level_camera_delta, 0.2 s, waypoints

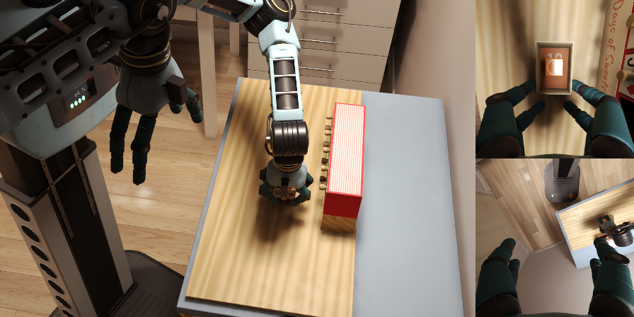R -111 561 541, 0 100 0, 53 0 85, 112, tips 19 -66 131, 19 66 131, -19 66 131, -19 -66 131. L 100 1004 796, 3 98 17, 99 0 -15, 45, tips 18 29 131, 19 -32 131, -19 -22 129, -19 22 130. Base. Camera 1873, 0 74 67, 100 1 0

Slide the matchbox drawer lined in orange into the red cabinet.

R500500500500500500500 L498482496500517500485t500495499i500509498m500499500r500501500 B500500500
